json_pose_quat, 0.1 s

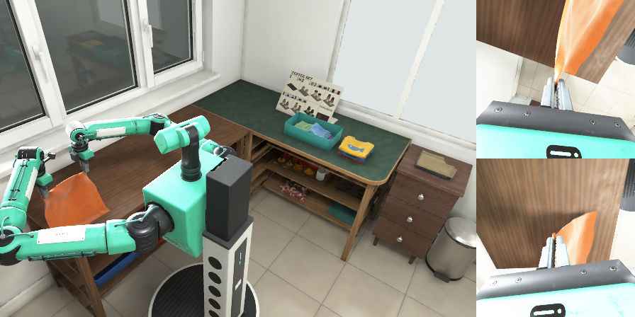R 621 76 954, 6 0 -100, -100 0 -6, 4. L 615 283 953, 6 0 -100, -99 -9 -6, 5. Base. Camera -588 765 1963, 40 -69 -60, -84 -53 5
{"right": {"position": [0.621, 0.076, 0.954], "rotation": [0.021, -0.706, 0.708, -0.022], "gripper": 0.004}, "left": {"position": [0.615, 0.283, 0.953], "rotation": [0.018, -0.739, 0.673, -0.023], "gripper": 0.005}, "base": [0.000, 0.000, 0.000]}

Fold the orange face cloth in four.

{"right": {"position": [0.615, 0.063, 0.984], "rotation": [0.031, -0.704, 0.709, -0.033], "gripper": 0.007}, "left": {"position": [0.612, 0.270, 0.981], "rotation": [0.029, -0.730, 0.682, -0.030], "gripper": 0.007}}
